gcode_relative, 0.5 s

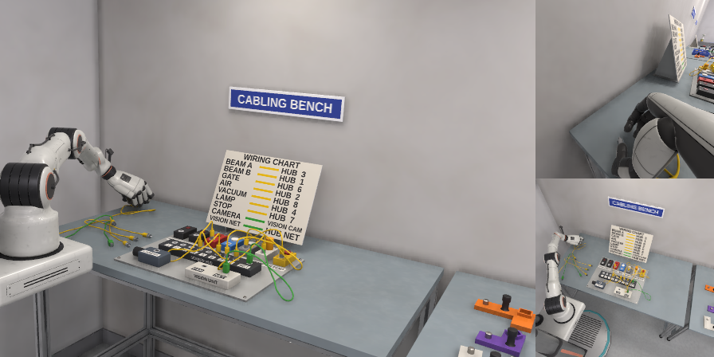R 855 357 23, 48 18 -86, 34 -94 0, 13, tips 25 42 155, 25 91 157, 9 61 105, -14 57 94, -30 56 85. Base. Camera -794 -1199 671, 85 47 -22, 50 -87 6

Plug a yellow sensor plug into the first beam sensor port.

G91 G1 X-49.5 Y-32.3 Z65.9 A0.0 B0.0 C0.0 S12.2
M100 (thumb) 0.0 1.3 0.0
